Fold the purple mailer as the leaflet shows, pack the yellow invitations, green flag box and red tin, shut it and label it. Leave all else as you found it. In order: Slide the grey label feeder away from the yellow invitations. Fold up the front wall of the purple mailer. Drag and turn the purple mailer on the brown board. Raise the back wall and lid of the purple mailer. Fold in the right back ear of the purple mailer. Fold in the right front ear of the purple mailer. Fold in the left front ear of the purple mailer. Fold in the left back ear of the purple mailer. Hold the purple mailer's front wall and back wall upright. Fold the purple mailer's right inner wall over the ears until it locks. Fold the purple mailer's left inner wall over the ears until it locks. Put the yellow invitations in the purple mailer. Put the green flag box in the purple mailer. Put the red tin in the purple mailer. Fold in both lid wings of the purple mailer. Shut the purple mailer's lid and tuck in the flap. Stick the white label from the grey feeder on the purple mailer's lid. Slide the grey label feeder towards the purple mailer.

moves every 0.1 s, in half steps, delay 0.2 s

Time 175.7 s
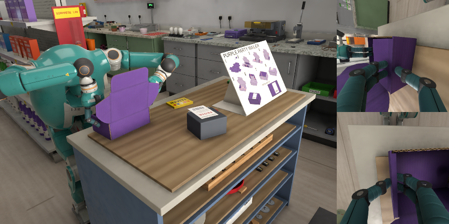C523 R424606481508599508569488571003t500490643i512510645m488510645e348557456 L460602518442556441539583539016t500513643i512480647m488481646e495580626

L502516498
L502514498i500504499m500503499
L502512498502500498500i500502500m500502500
L500510496506500496500i500501500m500501500
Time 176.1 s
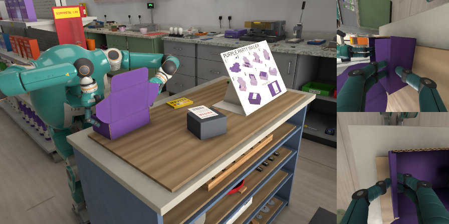C523 R424606481508599508569488571003t500490643i512510645m488510645e348557456 L460602518441554440538584538018t500514643i512479647m488480646e495581627

L496508494514500490500
L492504490522500482500
L490502486526500478500
L488500486524498478500t500499500
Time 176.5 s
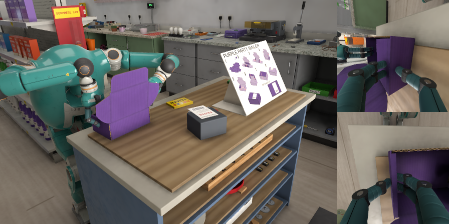C523 R424606481508599508569489571003t500490643i512510645m488510645e348557456 L460602518446563445545578544019t500515644i512479646m488479646e496578623

L490502488516498486500t500498499
hold
Lt500495498i500501500m500501500
Lt500499500i500502499
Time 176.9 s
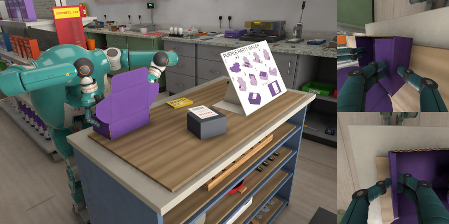C523 R424606481508599508569489571003t500490643i512510645m488510645e348557456 L459602517454575452553566553021t500518644i512479646m488480646e496574617

Lt500497500i500504499m500503500
L496506492502500500500i500503500m500502500
L494510490512500492500t500498500i500501500m500501500
L490512488522500482500t500500499i500498501m500498500
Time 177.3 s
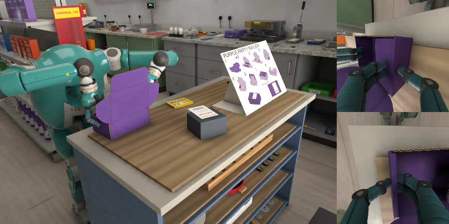C523 R424606481508599508569489571003t500490643i512510645m488510645e348557456 L459602517455575452553566554021t500519645i512480646m488481646e496574616

L488514486528500476500t500501500i500498500
L488518484528500476500i500498500
L488520486528500476500
L488522488528500476500t500502501
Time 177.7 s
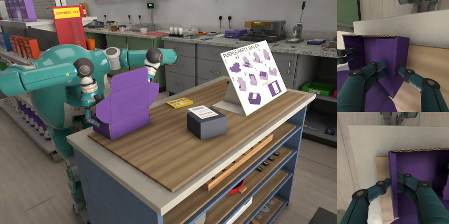C523 R424606481508599508569489571003t500490643i512510645m488510645e348557456 L458603516469589467563545563025t500521644i512478646m488479646e496569604

L490526488524500480500t500497500i500503500m500503500
L492528490520500482500t500494499
L494528494518500484500t500492498e488488456
L496528496516500488500t500491498
